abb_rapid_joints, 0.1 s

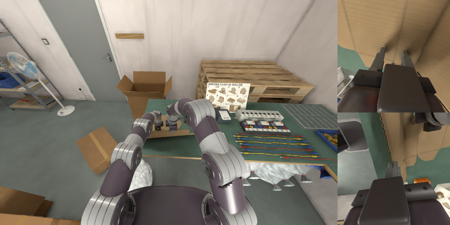R joints -21 39 17 81 -2 40 -73, 508 -24 172, 8 0 -100, 99 9 8, 3. L joints -10 79 9 41 -3 42 -73, 635 93 20, 17 1 -99, -98 -8 -17, 47. Torso joints 837. Base. Camera 20 0 837, 71 0 -70, 0 -100 0
T_ROB_R: MoveAbsJ [-20.9,38.7,16.9,80.6,-2.1,39.8,-72.8], vmax, fine, tool0;
T_ROB_R: g_MoveTo 2.6;
T_ROB_L: MoveAbsJ [-10.2,78.7,8.9,41.4,-3.1,41.5,-73.2], vmax, fine, tool0;
T_ROB_L: g_MoveTo 47.1;
Set_torso [837.4];
Set_base [0.0,0.0,0.0];

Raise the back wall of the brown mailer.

T_ROB_R: MoveAbsJ [-22.3,35.2,21.4,87.3,-3.4,31.9,-69.3], vmax, fine, tool0;
T_ROB_R: g_MoveTo 0.0;
T_ROB_L: MoveAbsJ [-10.1,73.8,10.8,45.5,-3.2,40.7,-73.4], vmax, fine, tool0;
T_ROB_L: g_MoveTo 47.9;
